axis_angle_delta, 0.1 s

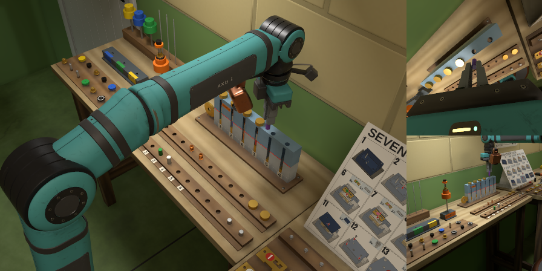R 660 -123 181, 0 1 -100, -62 -78 0, 11. Camera -64 -468 885, 57 44 -70, 60 -80 -1

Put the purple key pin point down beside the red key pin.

position: 1.1 -1.2 -0.9; rotation: -0.81 -0.58 -0.10 0.3; gripper: 0.7
